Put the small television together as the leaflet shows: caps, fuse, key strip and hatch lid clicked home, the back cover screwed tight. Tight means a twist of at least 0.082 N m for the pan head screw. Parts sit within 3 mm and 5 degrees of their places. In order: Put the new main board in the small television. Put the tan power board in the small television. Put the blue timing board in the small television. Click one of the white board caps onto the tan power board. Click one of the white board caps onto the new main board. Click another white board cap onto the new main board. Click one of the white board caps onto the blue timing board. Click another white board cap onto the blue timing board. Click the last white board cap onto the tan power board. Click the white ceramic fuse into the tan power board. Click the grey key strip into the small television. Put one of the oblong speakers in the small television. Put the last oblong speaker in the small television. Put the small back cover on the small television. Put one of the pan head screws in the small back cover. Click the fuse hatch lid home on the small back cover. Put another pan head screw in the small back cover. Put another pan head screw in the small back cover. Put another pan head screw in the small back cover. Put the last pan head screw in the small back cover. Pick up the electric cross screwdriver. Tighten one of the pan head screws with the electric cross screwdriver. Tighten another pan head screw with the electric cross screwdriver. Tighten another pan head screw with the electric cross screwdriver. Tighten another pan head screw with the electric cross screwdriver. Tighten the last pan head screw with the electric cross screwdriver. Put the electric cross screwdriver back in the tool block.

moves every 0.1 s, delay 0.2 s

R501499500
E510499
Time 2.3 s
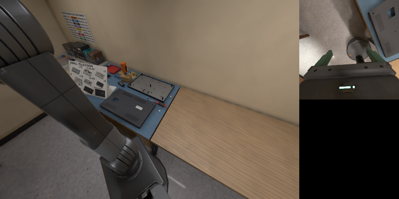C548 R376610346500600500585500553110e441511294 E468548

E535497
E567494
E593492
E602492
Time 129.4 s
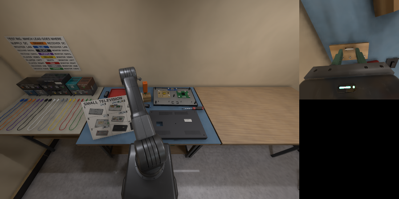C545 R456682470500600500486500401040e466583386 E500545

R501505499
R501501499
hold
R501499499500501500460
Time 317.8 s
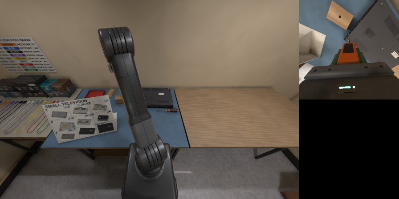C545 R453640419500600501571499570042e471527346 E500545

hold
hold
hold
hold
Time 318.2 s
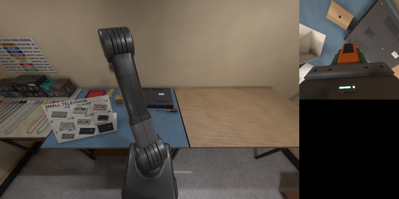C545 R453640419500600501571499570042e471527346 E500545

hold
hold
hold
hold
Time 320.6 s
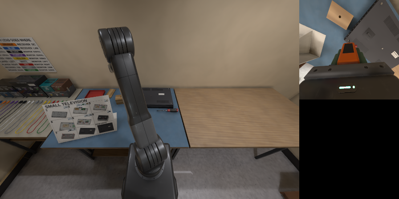C545 R453640419500600501571499570042e471527346 E500545

hold
hold
hold
hold
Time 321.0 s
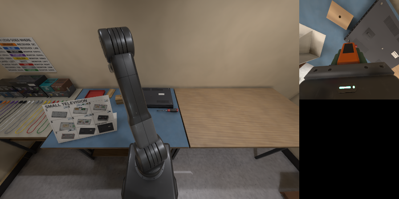C545 R453640419500600501571499570042e471527346 E500545

hold
hold
hold
hold
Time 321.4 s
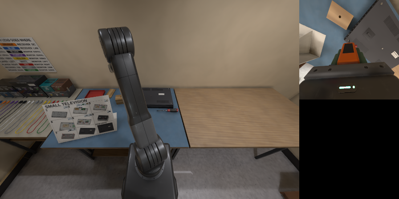C545 R453640419500600501571499570042e471527346 E500545

hold
hold
hold
hold
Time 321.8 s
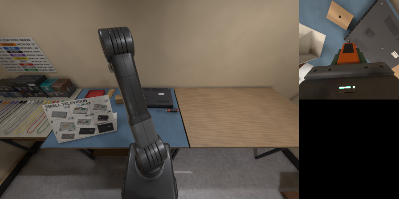C545 R453640419500600501571499570042e471527346 E500545

hold
hold
hold
hold
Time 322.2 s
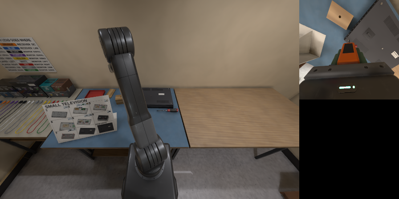C545 R453640419500600501571499570042e471527346 E500545

hold
hold
hold
hold
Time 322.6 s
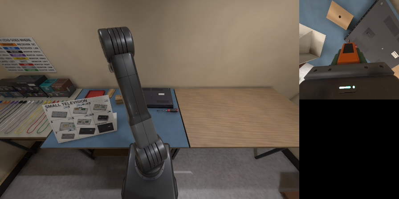C545 R453640419500600501571499570042e471527346 E500545

hold
hold
hold
hold
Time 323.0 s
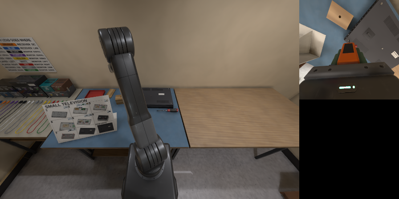C545 R453640419500600501571499570042e471527346 E500545

hold
hold
hold
hold
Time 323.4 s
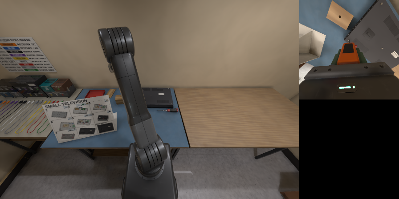C545 R453640419500600501571499570042e471527346 E500545

hold
hold
hold
hold
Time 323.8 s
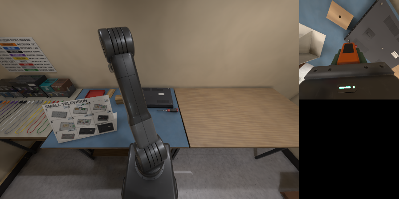C545 R453640419500600501571499570042e471527346 E500545

hold
hold
hold
hold
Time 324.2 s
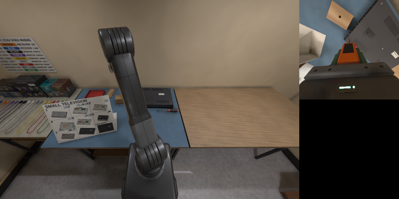C545 R453640419500600501571499570042e471527346 E500545

hold
hold
hold
hold
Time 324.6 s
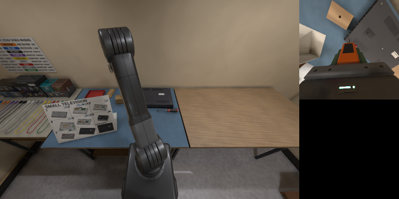C545 R453640419500600501571499570042e471527346 E500545

hold
hold
hold
hold
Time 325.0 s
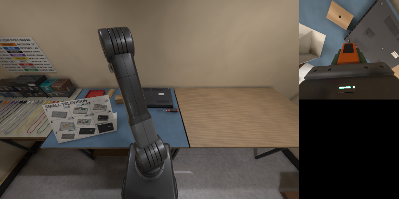C545 R453640419500600501571499570042e471527346 E500545

hold
hold
hold
hold
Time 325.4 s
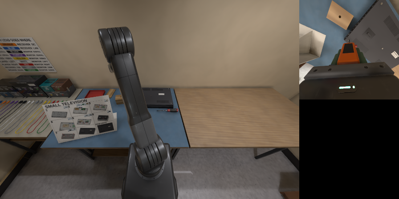C545 R453640419500600501571499570042e471527346 E500545

hold
hold
hold
hold
